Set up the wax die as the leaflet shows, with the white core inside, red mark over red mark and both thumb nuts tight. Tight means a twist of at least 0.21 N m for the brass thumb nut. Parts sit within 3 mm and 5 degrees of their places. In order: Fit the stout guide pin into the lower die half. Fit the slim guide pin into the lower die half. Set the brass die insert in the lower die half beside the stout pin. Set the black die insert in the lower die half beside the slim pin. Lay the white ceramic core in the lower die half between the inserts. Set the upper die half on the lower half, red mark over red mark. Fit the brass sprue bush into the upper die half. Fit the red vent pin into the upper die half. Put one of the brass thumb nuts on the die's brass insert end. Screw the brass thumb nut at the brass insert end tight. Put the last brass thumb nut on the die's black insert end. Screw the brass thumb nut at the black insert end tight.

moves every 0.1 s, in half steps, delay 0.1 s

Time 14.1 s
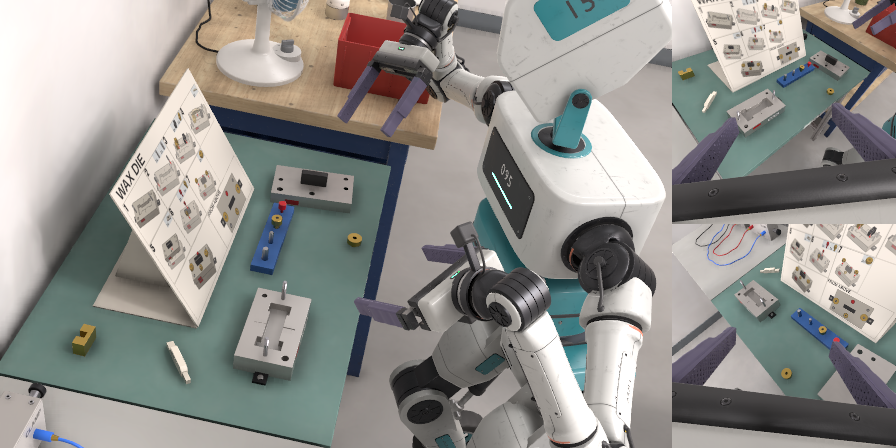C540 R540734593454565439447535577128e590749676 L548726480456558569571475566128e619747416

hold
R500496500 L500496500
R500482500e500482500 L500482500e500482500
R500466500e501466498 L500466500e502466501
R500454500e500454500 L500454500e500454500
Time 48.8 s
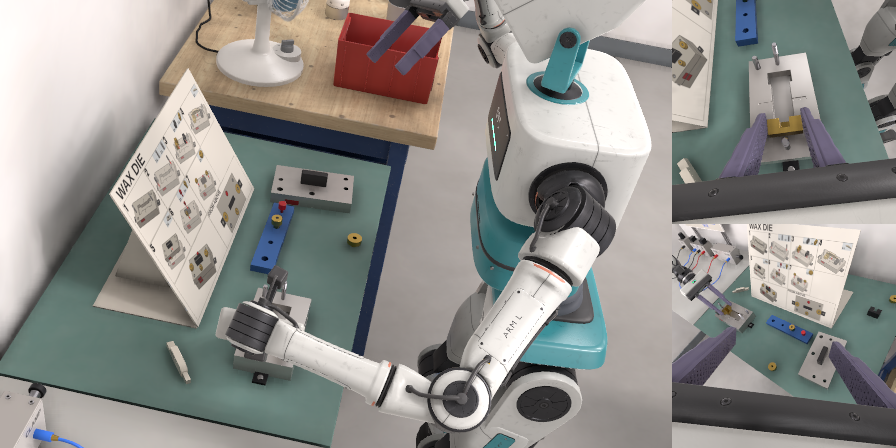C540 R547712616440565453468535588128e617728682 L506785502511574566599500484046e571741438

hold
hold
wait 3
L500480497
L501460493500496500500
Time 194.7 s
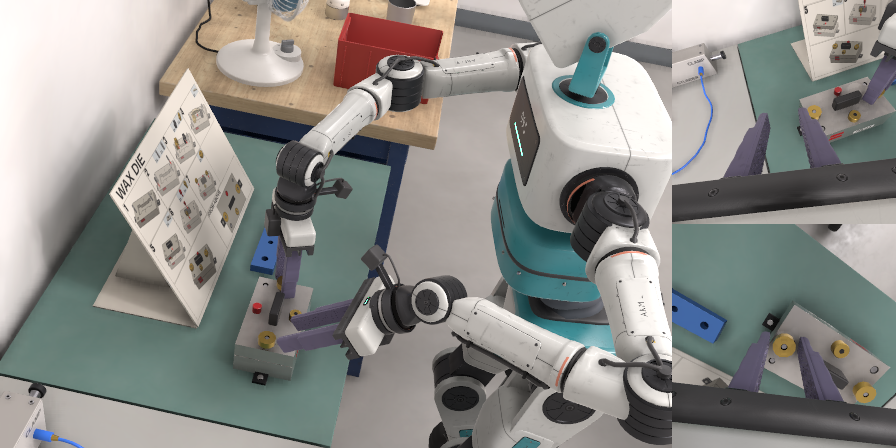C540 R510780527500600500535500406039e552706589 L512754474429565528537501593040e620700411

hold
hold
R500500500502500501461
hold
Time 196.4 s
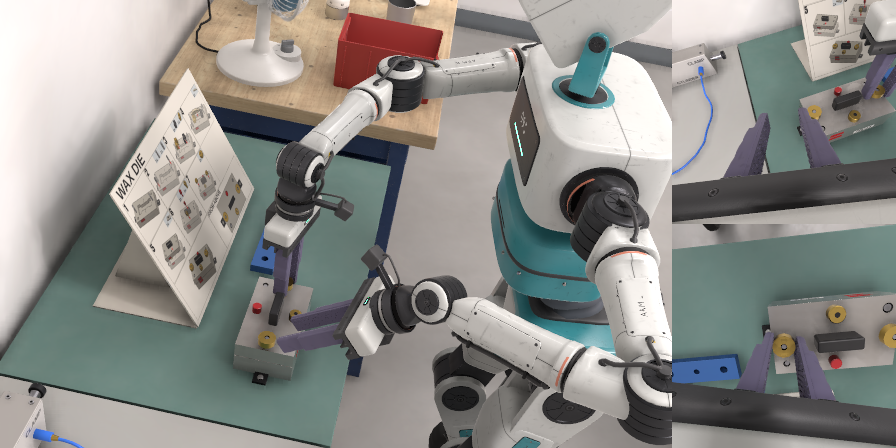C540 R510780527500600500451500413029e552706589 L512754474429565528537501593040e620700411

R500500500500608500500e502510501
R500500500500606500500
R500500500500606500500
R500500500500606500500
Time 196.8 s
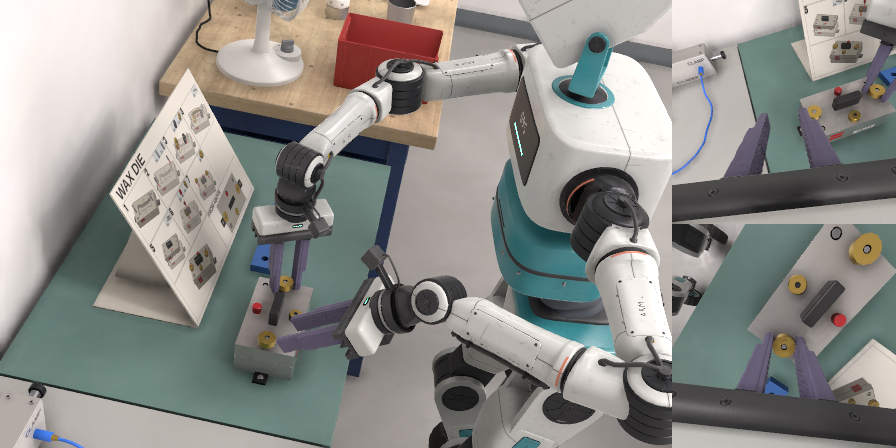C540 R510780527500600500403500475029e552708589 L512754474429565528537501593040e620700411

R500500500500608500500
R502500501500608500500
R502500501500606500500
R502500501500606500500
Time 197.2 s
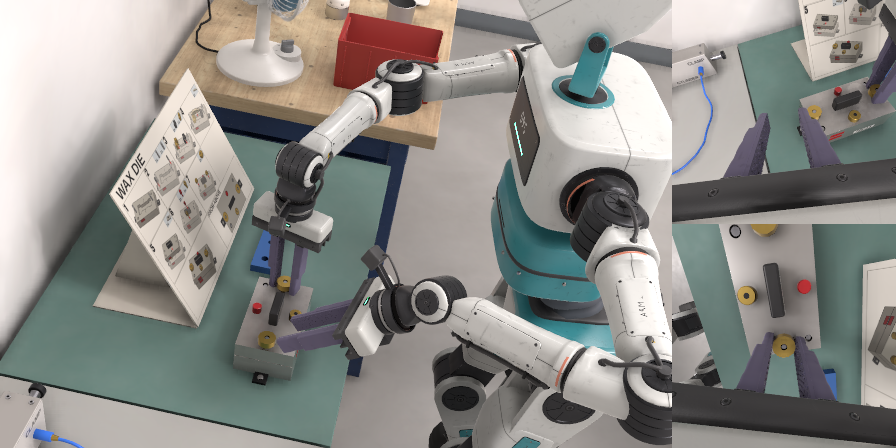C540 R510780527500600500415500553029e552708589 L512754474429565528537501593040e620700411

R502500501500606500500
R502500501500606500500
R502500501500608500500
R502500501500608500500
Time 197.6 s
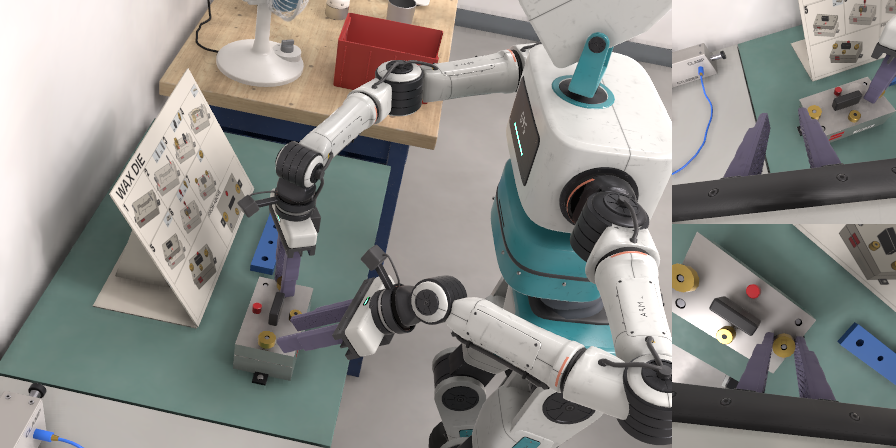C540 R510780527500600500479500598029e552709589 L512754474429565528537501593040e620700411

R502502501500606500500
R502502501500606500500
R503502500500608500500
R503502500500608500500
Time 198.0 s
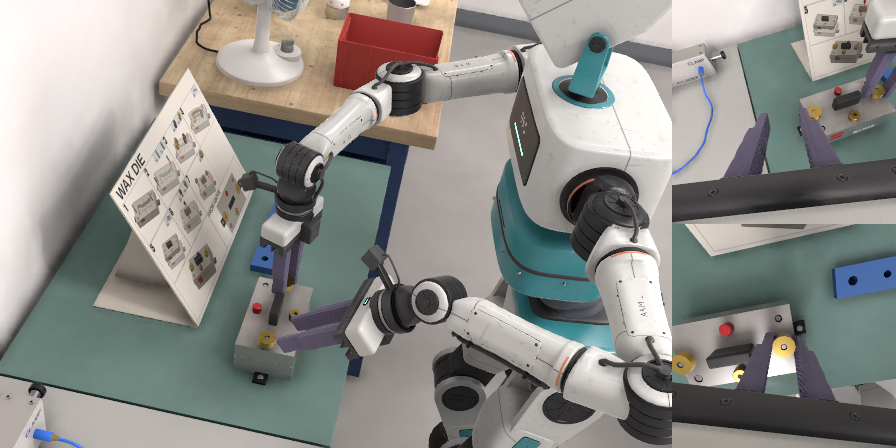C540 R510780527500600500556500583029e552709589 L512754474429565528537501593040e620700411

R501502498500600500500
R500500500501562498500
R500500500500522500500
hold
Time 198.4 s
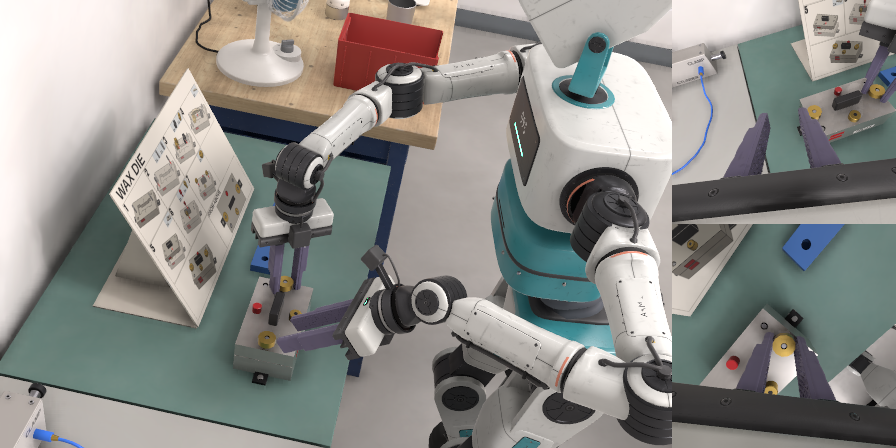C540 R510780527500600501592500539029e553709588 L512754474429565528537501593040e620700411

hold
R500500503500534500500
R500500503500570500500
R500500500500582500500
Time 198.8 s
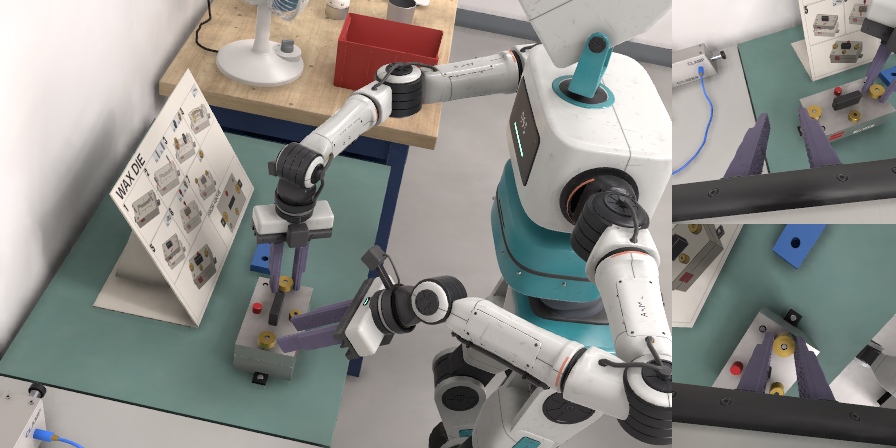C540 R510780527500600500598500521028e553710589 L512754474429565528537501593040e620700411

R501500498500576500500
R500500500500550500500
hold
hold
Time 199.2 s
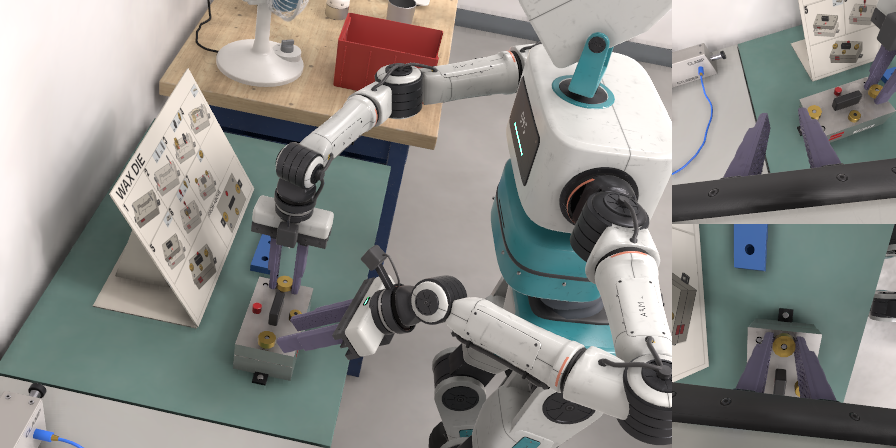C540 R510780527500600500598500479029e553710589 L512754474429565528537501593040e620700411

hold
R500500500500502500511
hold
hold
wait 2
